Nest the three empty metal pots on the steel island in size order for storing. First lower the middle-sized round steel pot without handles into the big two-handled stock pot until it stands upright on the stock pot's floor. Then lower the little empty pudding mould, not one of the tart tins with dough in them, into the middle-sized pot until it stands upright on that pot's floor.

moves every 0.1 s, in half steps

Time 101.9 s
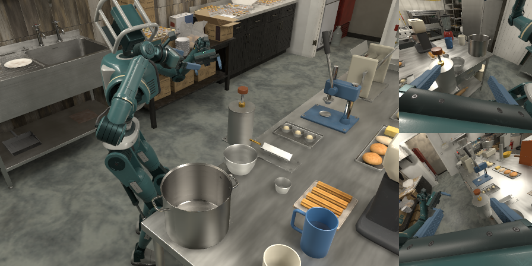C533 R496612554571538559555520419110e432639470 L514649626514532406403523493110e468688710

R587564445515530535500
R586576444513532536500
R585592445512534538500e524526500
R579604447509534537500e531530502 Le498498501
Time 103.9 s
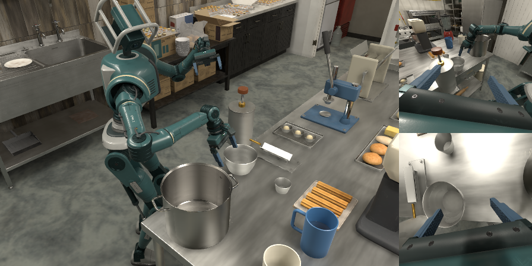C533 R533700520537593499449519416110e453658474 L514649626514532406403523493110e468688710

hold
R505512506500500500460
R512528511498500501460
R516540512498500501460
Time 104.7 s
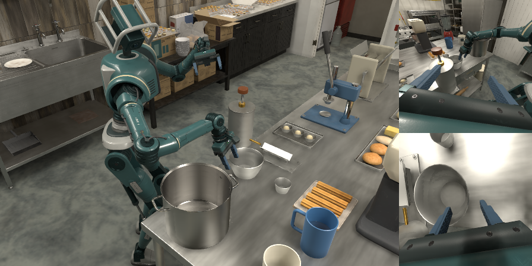C533 R538712522537593498449519416061e458664477 L514649626514532406403523493110e468688710

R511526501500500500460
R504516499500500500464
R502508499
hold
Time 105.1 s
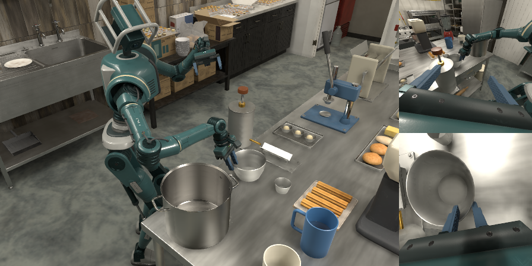C533 R540716522537593499449519416025e459665478 L514649626514532406403523493110e468688710

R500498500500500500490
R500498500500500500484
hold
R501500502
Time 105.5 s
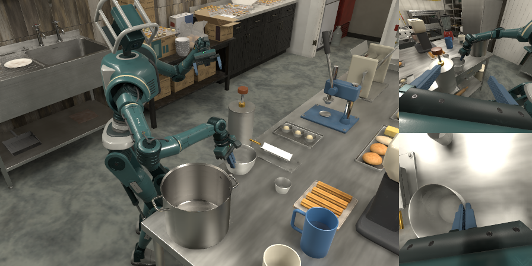C533 R540715522537593498449519416003e459665478 L514649626514532406403523493110e468688710

hold
hold
R500480500
R499458498
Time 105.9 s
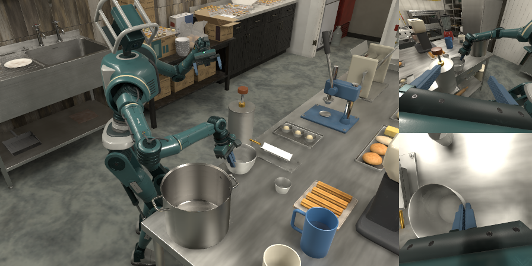C533 R540713522536593498449519416003e459665478 L514649626514532406403523493110e468688710

R495432488
R489418478499498498500
R484406463497496497500
R479402455497494497500
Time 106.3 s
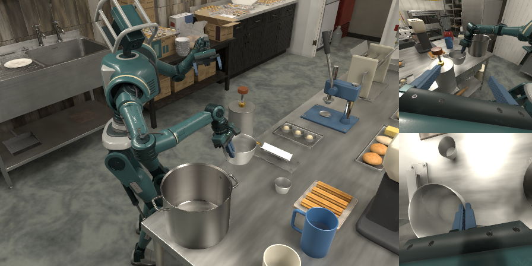C533 R537696517538593498451518415003e456659476 L514649626514532406403523493110e468688710

R478402450499494498500
R477404449497494500500
R475408447496494498500
R473408441496494498500
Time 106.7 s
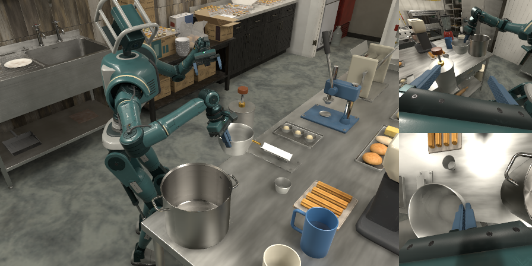C533 R532676505538592497455516412003e449652473 L514649626514532406403523493110e468688710

R469416434496492498500
R467424428497492497500
R462436419497494497500
R456448413496494498500
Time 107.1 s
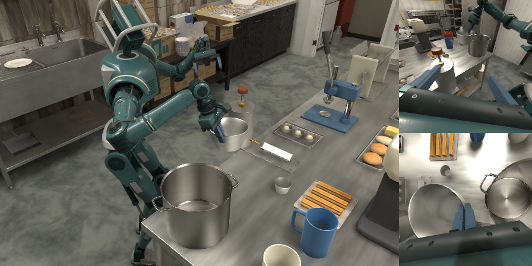C533 R524661489540592497460514409003e440646470 L514649626514532406403523493110e468688710

R454462407496494498500
R454474405496494498500e434476497
R452486402496494498500e435480501
R452494402496494498500
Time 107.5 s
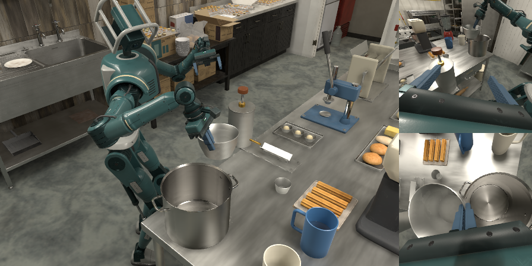C533 R514656469541591496465511407003e426640470 L514649626514532406403523493110e468688710

R450500400496494498500
R453504403496494498500
R458504415496496498500
R464502428496496498500
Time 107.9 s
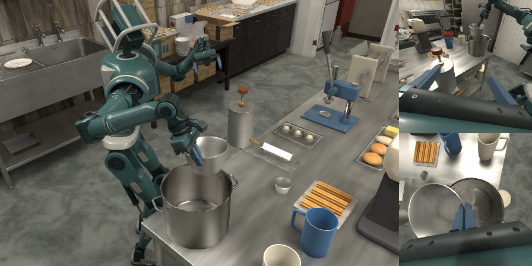C533 R505657450542591495469509405003e416637471 L514649626514532406403523493110e468688710

R474500449
R484500469
R493500485
R497500497500500500500
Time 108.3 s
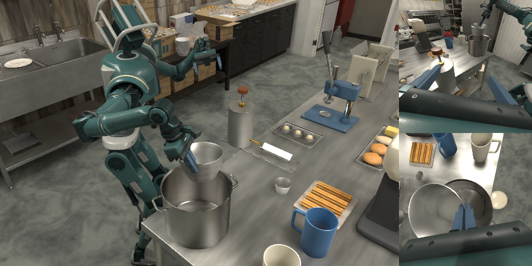C533 R502657444542590495470509405003e414636472 L514649626514532406403523493110e468688710

hold
hold
R502518499500498503500
R503540500498498504500
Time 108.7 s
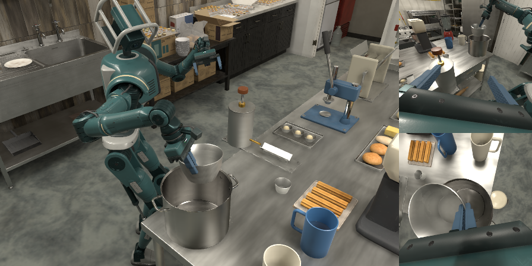C533 R502660444541591495471508405003e414636472 L514649626514532406403523493110e468688710

R506564500498500507500
R504578499497500508500
R504588499495498510500e502506499
R503594500496498511500
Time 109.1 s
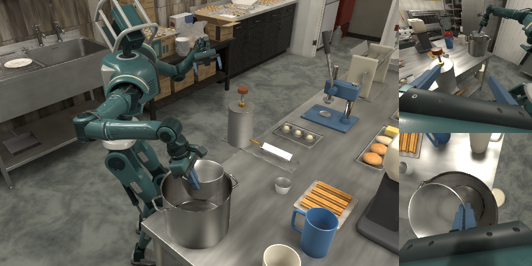C533 R503677444535593492471503404003e413636472 L514649626514532406403523493110e468688710

R504592502497500508500
R503590500498500507500
R500588500
R500582500
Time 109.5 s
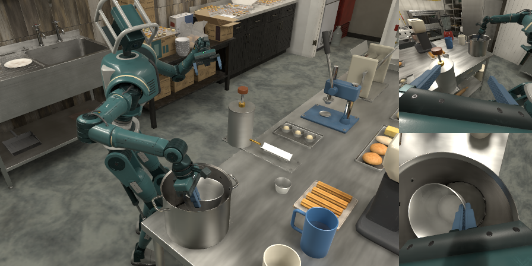C533 R504697444531595491471501404003e415637472 L514649626514532406403523493110e468688710

R500570500500500500500
R500556500
R497540500
R497532500
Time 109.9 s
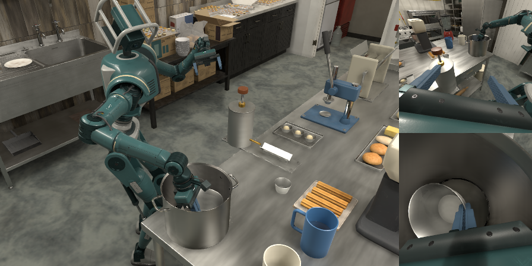C533 R504708444531595491471500404003e417637471 L514649626514532406403523493110e468688710

R500528500
R500526500
R500526500
R499530498
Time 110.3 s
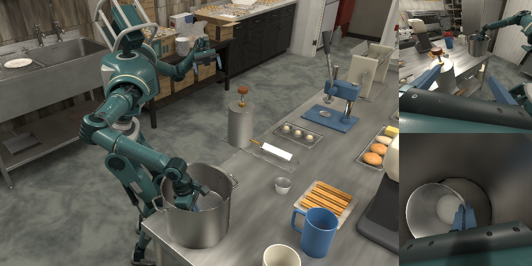C533 R504712444533594493471503404004e418638471 L514649626514532406403523493110e468688710

R500524500495498504500
R498514501494498505521
hold
hold
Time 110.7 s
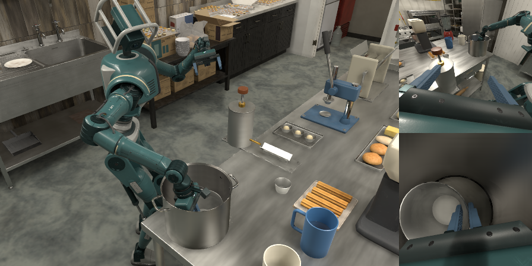C533 R504715444531595492471501404019e419638471 L514649626514532406403523493110e468688710

hold
hold
hold
hold
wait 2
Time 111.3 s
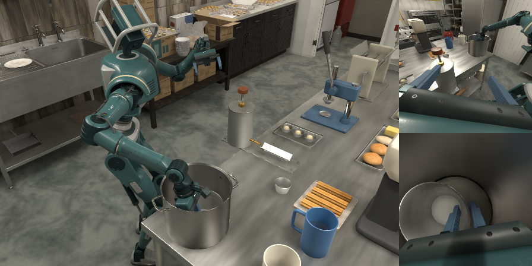C533 R504715444531595491471500404026e419638471 L514649626514532406403523493110e468688710

R500480500
R500456500e486502502
R500430500
R502410499
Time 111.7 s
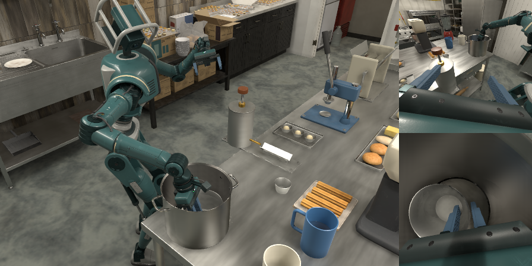C533 R504706444531595491471500404026e416638471 L514649626514532406403523493110e468688710

R500398500502500499500
R503390503500500497540
R511388506500500497540
R523396514500500497540e520508496
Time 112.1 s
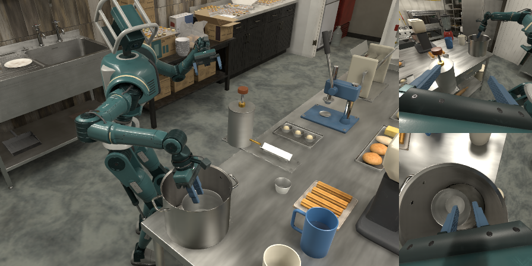C533 R504683444532594490472500404037e415636472 L514649626514532406403523493110e468688710

R549422535500500497540e547520491
R573452553500500497540
R588480564499500498539
R593500567499500498500
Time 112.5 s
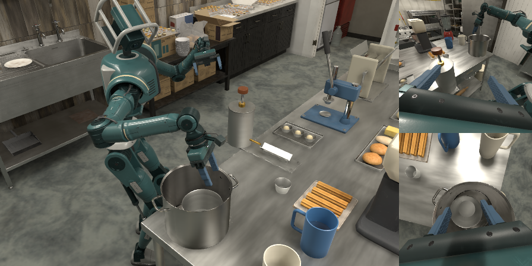C533 R518671454534593490471500404073e427641470 L514649626514532406403523493110e468688710

R594508569
R594512569500500497500
R594516569
R592524566499500496500
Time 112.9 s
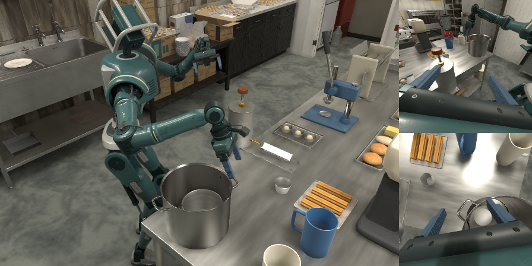C533 R537673468535593490471500404094e447649472 L514649626514532406403523493110e468688710

R588532564
R586542563
R585550561497498497500
R582558561e564520537
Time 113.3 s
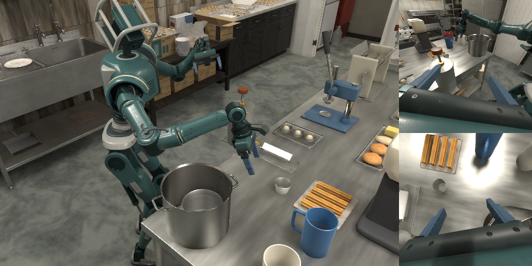C533 R556681482537592489472500404094e465655479 L514649626514532406403523493110e468688710

R574564555499500496500
R572568552
R567576550
R565576547499500496500
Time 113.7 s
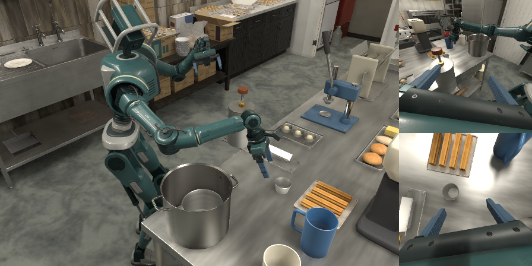C533 R572695493538592489472500404094e477660488 L514649626514532406403523493110e468688710

R558570542
R546556534
R532540525499498498500
R520524514
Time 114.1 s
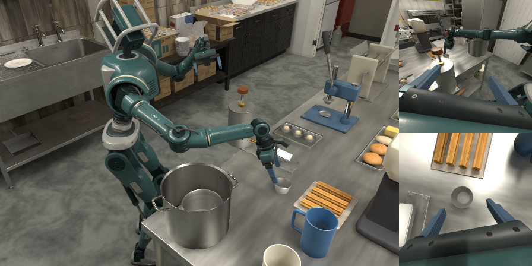C533 R582707501540591489472500404094e485664497 L514649626514532406403523493110e468688710

R510510505
hold
hold
hold
R507514499
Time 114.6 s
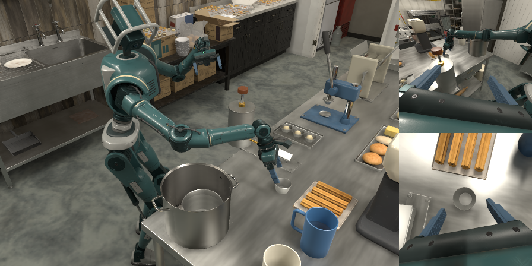C533 R583709502540591489472500404094e486665498 L514649626514532406403523493110e468688710

R514528498500502500500
R519540497
R520542496
R519542497
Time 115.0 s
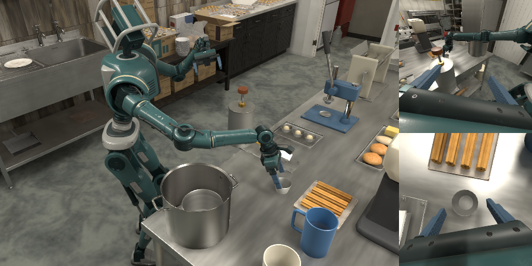C533 R587716501540591488471500404094e490667503 L514649626514532406403523493110e468688710

R517540496
R515534495
R510526496
R504512499
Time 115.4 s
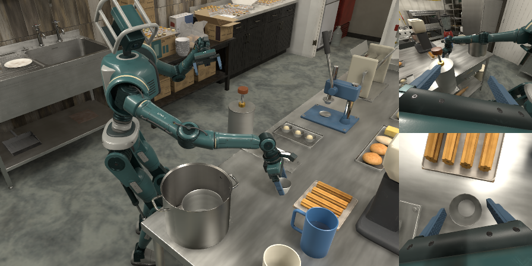C533 R590723500540591488471500404094e493668509 L514649626514532406403523493110e468688710

hold
hold
R500500500500500500461
hold
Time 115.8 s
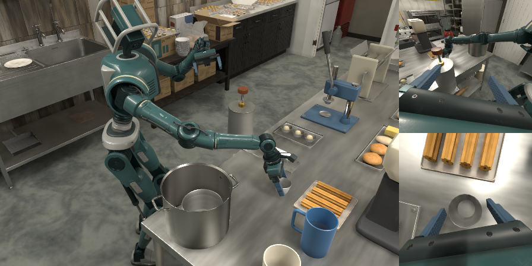C533 R590723500540591488472500404092e493668509 L514649626514532406403523493110e468688710

hold
hold
hold
hold
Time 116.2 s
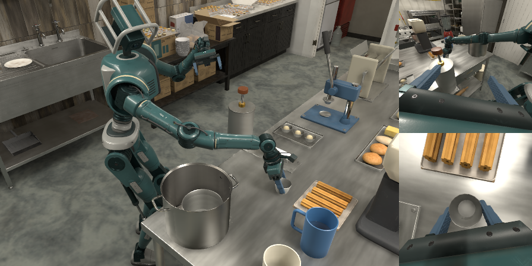C533 R590723500540591488472500404063e493668509 L514649626514532406403523493110e468688710

hold
hold
R500482500
R497462497500502500490
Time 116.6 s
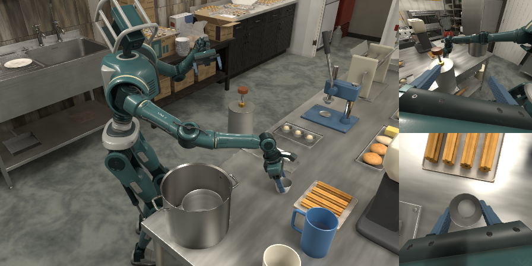C533 R590721500540591488471500404063e493668508 L514649626514532406403523493110e468688710

R486438491
R473424484500504500500
R453418477500508500500
R440420470500510500500
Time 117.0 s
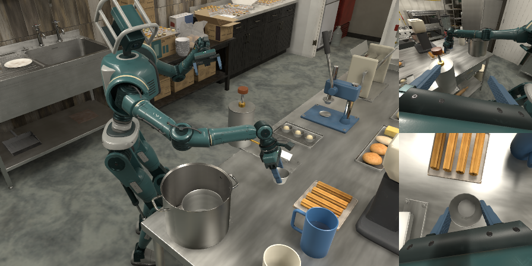C533 R583706497540590486467500405063e487664499 L514649626514532406403523493110e468688710

R433422466500510500500
R433422466501510502500
R433420466501510502500
R432422464501510502500
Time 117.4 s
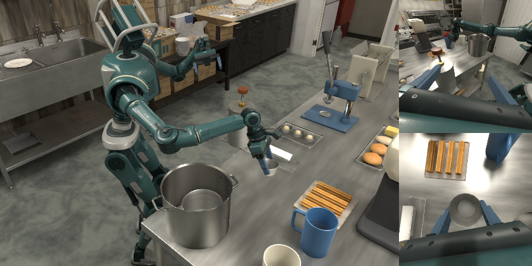C533 R568689489539590483461500408063e476658487 L514649626514532406403523493110e468688710

R429428461501510502500
R423432461501510502500
R419440459500510500500
R414446456500510500500
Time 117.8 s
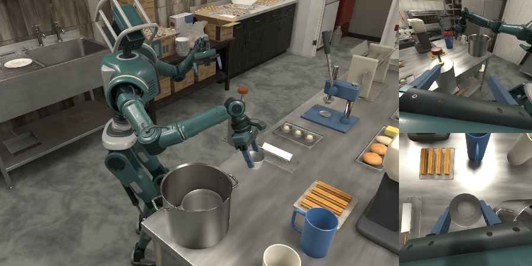C533 R552676481538590480454500411063e464653478 L514649626514532406403523493110e468688710

R412456454501510502500
R411464453501510502500
R407474451500512500500
R403480449500512500500
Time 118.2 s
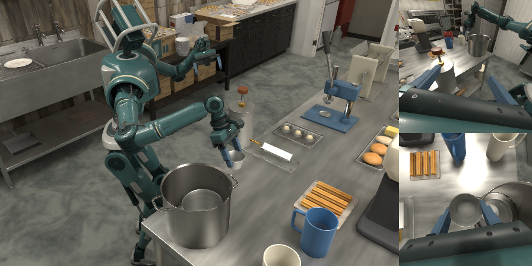C533 R532669471536590477447500415063e446648472 L514649626514532406403523493110e468688710

R401488451500510500500
R406496452500508500500
R418502457501508502500
R432502464501508502500
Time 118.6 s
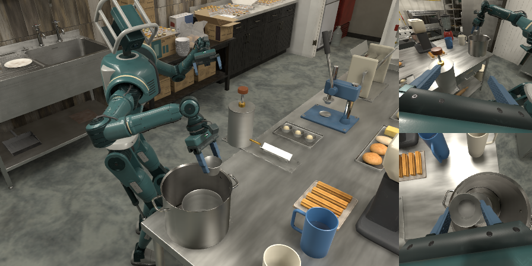C533 R515668462535590476443500418063e424640470 L514649626514532406403523493110e468688710

R452502475
R468502485
R486502493500502500500
hold
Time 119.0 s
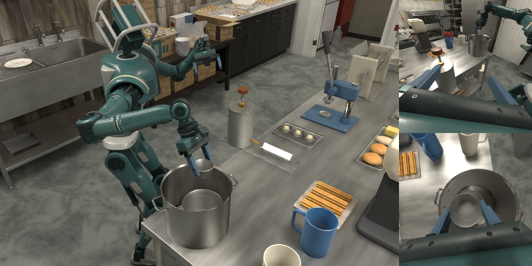C533 R508669459534591475440500420063e416637471 L514649626514532406403523493110e468688710

R499500498
hold
R500502500
R502518499
R502538499
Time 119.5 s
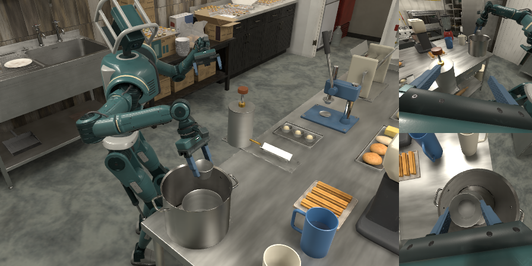C533 R508670458534591475440500420063e416637471 L514649626514532406403523493110e468688710

R502560499
R502576499500498500500
R500584500
R500586500e500502500
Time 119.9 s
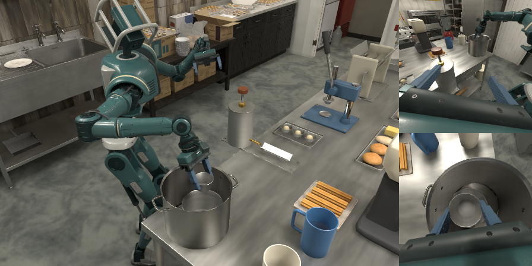C533 R508685458534591475441500419063e414636472 L514649626514532406403523493110e468688710

R500586500e506508498
R500584500
R500582500
R497582500498500501500
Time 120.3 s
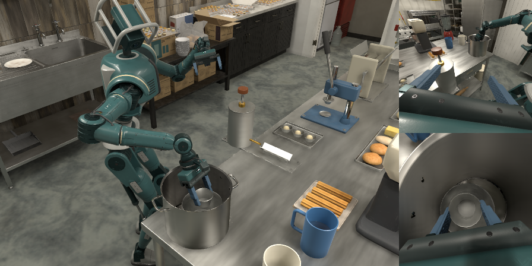C533 R508701458534591476441501419063e416637471 L514649626514532406403523493110e467688710

R500576500
R499564498
R500546500
R498532501
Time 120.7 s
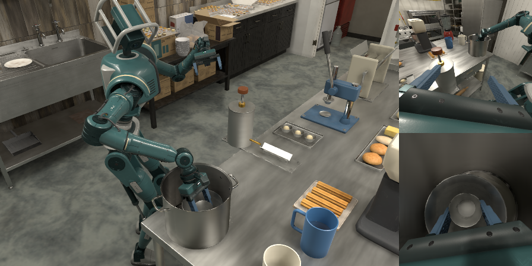C533 R508717458533591475441500420063e420639471 L514649626514532406403523493110e468688710

R500522500
R499520498
R500512500
R500502500499500498516
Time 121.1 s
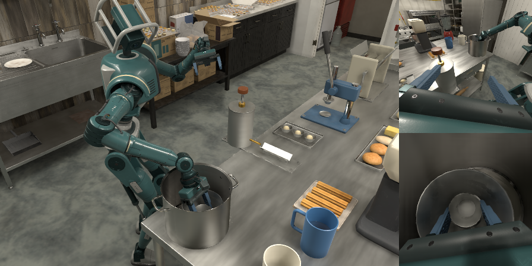C533 R508721458533591475441500420063e422639470 L514649626514532406403523493110e468688710

hold
R500498500500500500500
hold
hold
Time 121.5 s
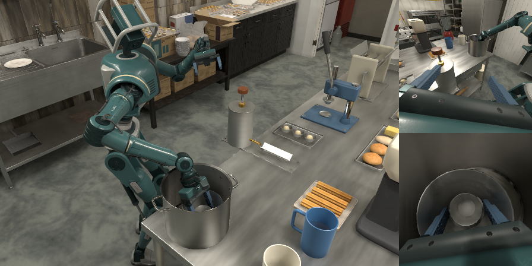C533 R508721458534591475441500420079e422639470 L514649626514532406403523493110e468688710

hold
R500482500
R500462500
R500440500
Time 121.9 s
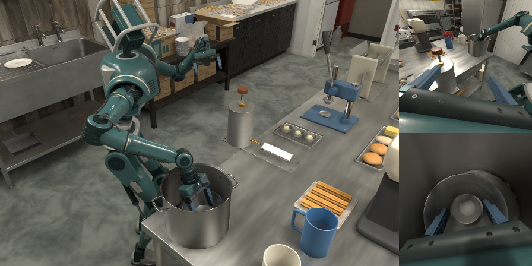C533 R508716458534591475441500420079e420638471 L514649626514532406403523493110e468688710

R498424501
R500410500e474498504
R501402502
R501400502
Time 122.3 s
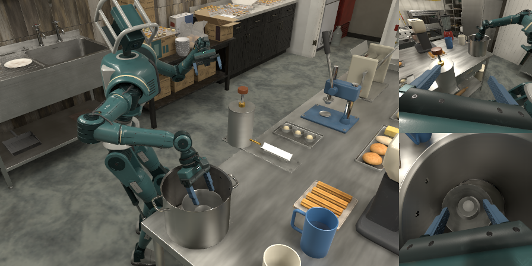C533 R508696458534591475441500419079e415637471 L514649626514532406403523493110e468688710

R501402502499500498532
R498398501
R494402505500500497500
R482408516499500496500
